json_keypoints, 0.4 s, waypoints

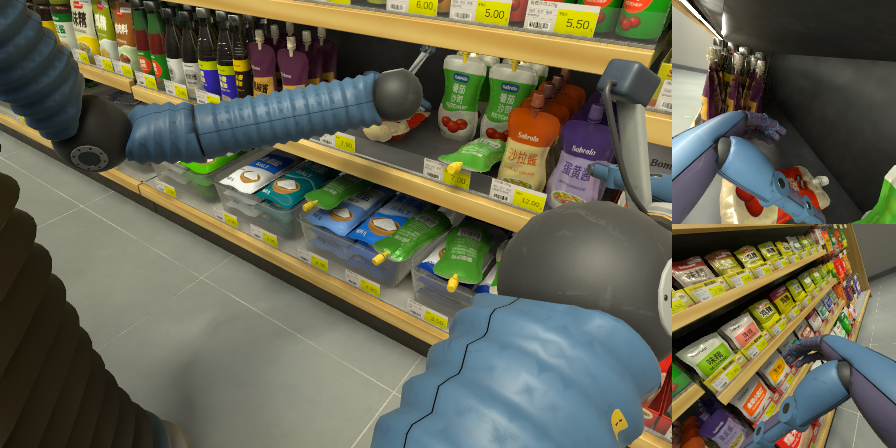R 797 -18 657, 45 86 -26, 89 -46 0, 116, tips 15 -27 139, 23 111 142, 6 111 142, -11 111 137. L 726 653 489, 58 64 -49, 70 -71 -10, 116, tips 15 24 140, 23 -108 142, 6 -108 142, -11 -108 138. Camera 468 -317 866, 10 81 -58, 99 -13 -2
{"right": {"points": [743.9, -120.4, 687.9, 737.1, 14.0, 657.4, 857.8, -49.0, 656.9], "thumb": [15.0, -27.0, 138.7], "index": [23.0, 110.7, 142.2], "middle": [6.1, 111.0, 142.1], "ring": [-10.5, 111.5, 137.5]}, "left": {"points": [656.1, 575.8, 548.1, 773.6, 604.7, 481.9, 678.6, 701.3, 495.5], "thumb": [14.8, 24.3, 139.8], "index": [23.4, -108.1, 142.4], "middle": [5.9, -108.0, 141.8], "ring": [-10.5, -108.4, 137.7]}}

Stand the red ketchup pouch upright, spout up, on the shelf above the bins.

{"right": {"points": [743.8, -120.5, 687.7, 737.1, 13.9, 657.2, 857.8, -49.1, 656.9]}, "left": {"points": [665.7, 571.8, 540.0, 760.8, 585.1, 441.0, 665.8, 681.5, 456.3], "thumb": [14.9, 24.3, 139.8], "index": [23.4, -108.3, 142.3], "middle": [6.0, -108.2, 141.8], "ring": [-10.4, -108.6, 137.6]}}
